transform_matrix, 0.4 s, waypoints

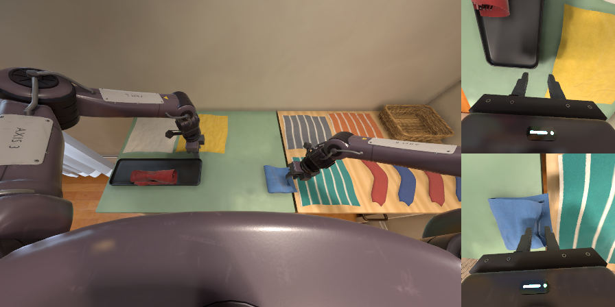R 383 -285 831, 3 17 -98, 0 -99 -17, 26. L 497 157 873, 0 0 -100, 100 0 0, 40. Base. Head 0 60. Camera 123 -1 1509, 49 0 -87, 0 -100 0
right matrix: 1.000 0.000 0.030 0.383 -0.005 -0.985 0.171 -0.285 0.030 -0.171 -0.985 0.831; gripper: 0.026
left matrix: 0.002 1.000 0.004 0.497 1.000 -0.002 0.001 0.157 0.001 0.004 -1.000 0.873; gripper: 0.040
base: 0.000 0.000 0.000
head: 0.001 1.051

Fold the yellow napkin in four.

right matrix: 1.000 -0.005 0.000 0.384 -0.005 -0.996 0.092 -0.285 -0.001 -0.092 -0.996 0.852
left matrix: 0.002 1.000 0.004 0.497 1.000 -0.002 0.000 0.157 0.000 0.004 -1.000 0.873
head: 0.001 1.049
